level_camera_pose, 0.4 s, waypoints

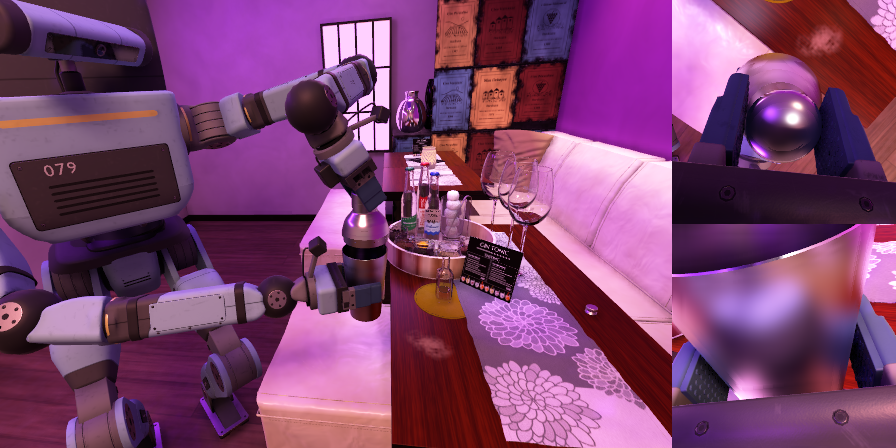R 41 342 549, 98 0 22, 22 0 -98, 75. L 43 169 548, 47 86 18, 36 0 -93, 45. Camera 1207, -2 37 93, 100 6 0
R510585387598500522522500402075 L511542387547586518536500407045

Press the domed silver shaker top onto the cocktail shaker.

R510585387598500522522500402065 L510543387546587518537500407036
